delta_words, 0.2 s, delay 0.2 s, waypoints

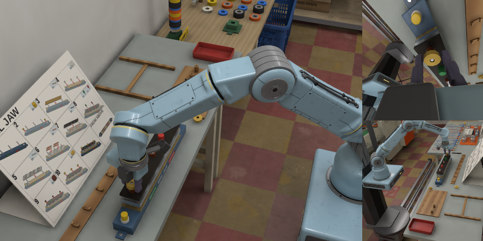R -116 890 765, 0 100 0, -80 0 61, 34. Base. Camera 1003, 0 66 75, 100 0 0

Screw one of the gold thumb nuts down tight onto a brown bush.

R right 4 away 16 ccw 52 close 1 B500500500
